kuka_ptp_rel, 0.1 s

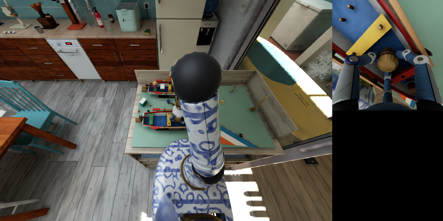R joints -45 22 -38 135 29 31 55, 373 70 930, 0 2 -100, 34 -94 -2, 42, tips 0 -28 146, 25 15 147, -25 15 146. Torso joints 582. Base. Head 0 57. Camera 10 151 1593, 55 0 -84, 0 -100 0

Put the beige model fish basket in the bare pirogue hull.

PTP_REL {A1 0.06, A2 0.06, A3 0.07, A4 0.01, A5 0.07, A6 -0.05, A7 -0.06}
GRIP(27.3)
SET_thumb({thumb_x 0.0, thumb_y -3.9, thumb_z 1.5})
SET_index({index_x 5.4, index_y 3.4, index_z 2.0})
SET_middle({middle_x -4.9, middle_y 3.2, middle_z 2.1})
